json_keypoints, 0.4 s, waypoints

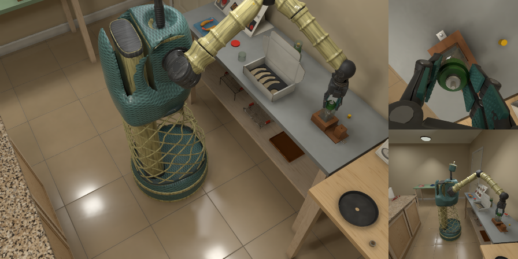R 689 -592 155, 1 0 -100, 74 -67 0, 45. Base. Camera -401 -1418 1569, 24 55 -80, 91 -42 -2
{"arm": {"points": [687.7, -592.7, 274.7, 664.5, -570.5, 154.6, 712.7, -614.2, 154.8]}, "base": [0.0, 0.0, 0.000]}

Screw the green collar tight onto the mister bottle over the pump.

{"arm": {"points": [688.0, -592.5, 271.6, 689.9, -564.8, 151.6, 686.4, -620.2, 151.6]}, "base": [0.0, 0.0, 0.001]}
